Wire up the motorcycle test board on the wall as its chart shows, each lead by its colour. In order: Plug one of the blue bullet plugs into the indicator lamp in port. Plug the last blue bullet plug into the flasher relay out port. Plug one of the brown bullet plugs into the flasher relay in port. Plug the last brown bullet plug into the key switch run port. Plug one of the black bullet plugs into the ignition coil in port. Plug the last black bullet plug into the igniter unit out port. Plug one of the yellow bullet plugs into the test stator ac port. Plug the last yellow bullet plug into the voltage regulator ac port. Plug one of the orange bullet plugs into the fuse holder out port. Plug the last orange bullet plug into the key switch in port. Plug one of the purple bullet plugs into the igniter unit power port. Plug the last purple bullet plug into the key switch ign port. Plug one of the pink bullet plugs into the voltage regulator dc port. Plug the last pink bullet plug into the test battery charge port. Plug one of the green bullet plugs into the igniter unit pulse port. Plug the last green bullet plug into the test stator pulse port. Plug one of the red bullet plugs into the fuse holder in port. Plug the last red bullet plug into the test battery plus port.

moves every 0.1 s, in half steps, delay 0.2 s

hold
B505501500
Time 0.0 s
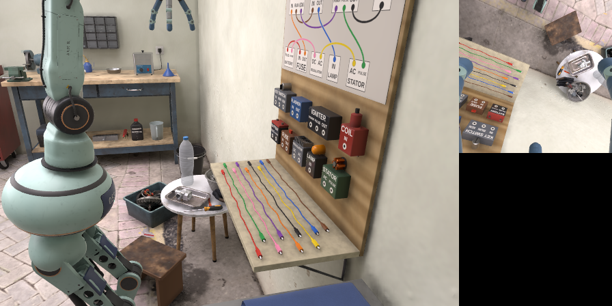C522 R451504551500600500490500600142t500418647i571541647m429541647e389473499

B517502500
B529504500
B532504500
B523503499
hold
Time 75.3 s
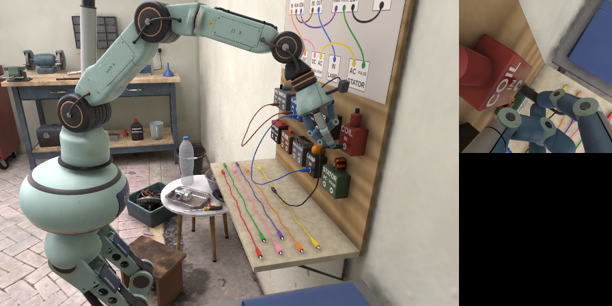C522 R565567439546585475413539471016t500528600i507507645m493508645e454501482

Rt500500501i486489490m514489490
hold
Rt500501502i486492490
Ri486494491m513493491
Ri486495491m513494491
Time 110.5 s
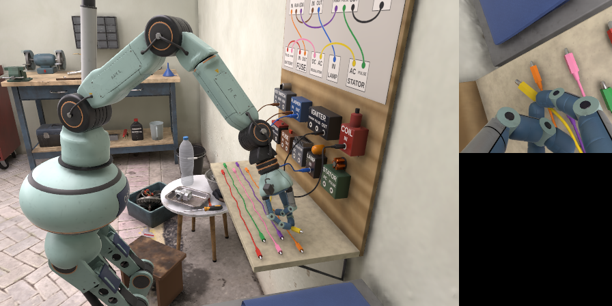C522 R537621432538584462438554557015t500528602i508505644m493505644e456504480

R438450491504484489500
R453458499506482489500
R472468504508480489500
R491476509511476490500
R506480513513472492500
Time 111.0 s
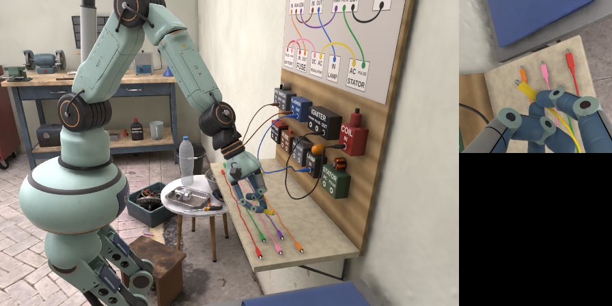C522 R522607430551581471436558550015t500528602i508505644m493505644e440490479

R519486517513470494500
R530490522514468496500
R538494524512466498500
R544496526510466502500
R551498529511464504500
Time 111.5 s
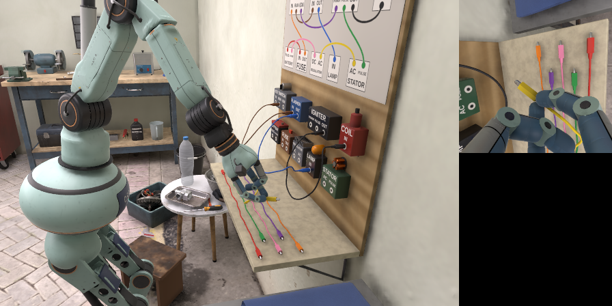C522 R526602436560580496427557538015t500528602i508505644m493505644e440492475

R555500530509464507500
R555502528505464509500
R555502530502462510500
R555502532498464512500
R553500530494468513500
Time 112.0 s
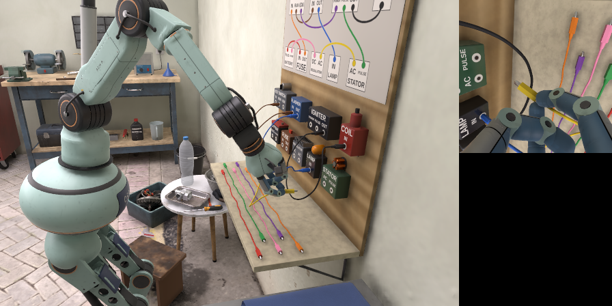C522 R540602444552583521414550514015t500528602i508505644m493506644e450501471

R547500529492472511500
R540500524492476511500
R529500518491484509500
R520502513493488505500
hold
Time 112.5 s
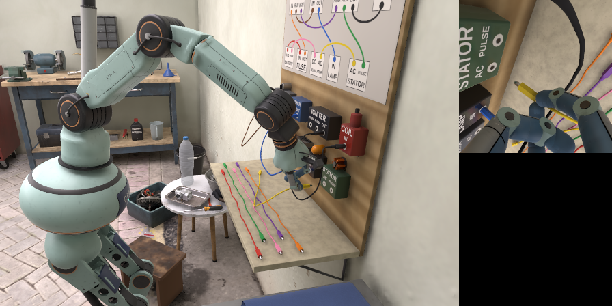C522 R552603451535590527409539488015t500528602i508505644m493506644e460512471

R504500501
hold
hold
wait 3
R507500503500506498500
R513500506501512496500
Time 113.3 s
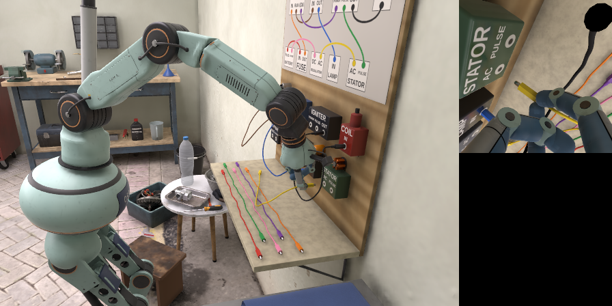C522 R554603453532591526409537483015t500528602i508505644m493506644e461514472

R515500508501512494500
R517498505501510494500
R517498504
R514500502500502498500
R512500502
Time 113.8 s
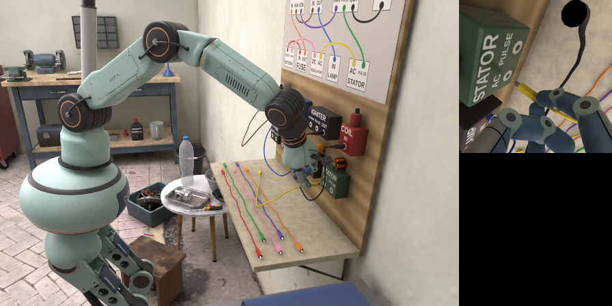C522 R558603454538589524409541492015t500528602i508505644m493506644e461513473

R511500504
R510498502
R512498502
hold
Ri495496497m505496497
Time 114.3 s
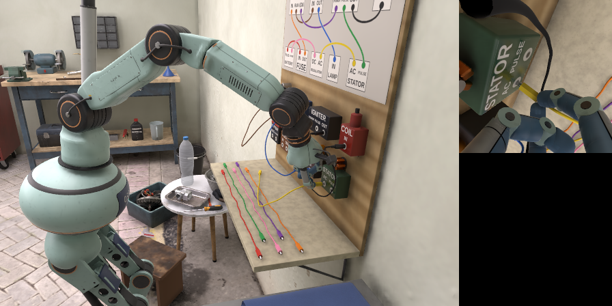C522 R561602454539589523409542492017t500528602i508507645m494508644e463515473

hold
Rt500500498
Ri491493495m508491494
Ri486490490m513488490
hold
